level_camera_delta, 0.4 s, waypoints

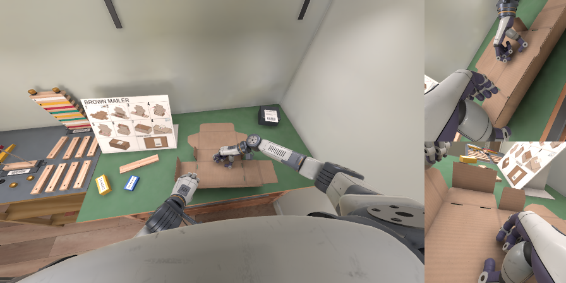R 46 701 347, -32 89 -34, -92 -20 33, 20, tips 21 21 106, 17 69 108, 6 43 74, -10 40 66, -21 39 60. L -89 604 180, -8 97 23, -40 18 -90, 61, tips 15 -11 124, 21 -87 125, 4 -87 125, -12 -88 122, -28 -93 108. Base. Head -9 54. Camera 704, 0 81 58, 100 0 0

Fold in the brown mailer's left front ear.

R501508496500500501504t498495500m500500499r500500499l500500500 L490514513517514498480t500494500i500510500m500509500r500515500l500516501 B500500500 E500500
